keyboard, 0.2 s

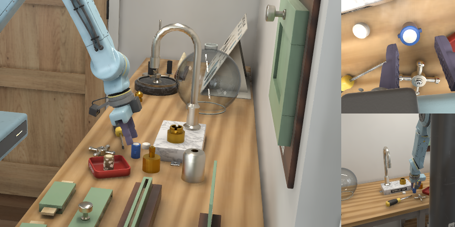R -69 515 1358, 34 94 -5, -15 0 -99, 41. Base. Camera 1415, 2 32 95, 100 -6 0

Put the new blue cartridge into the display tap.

> d9 f14 s3 q1
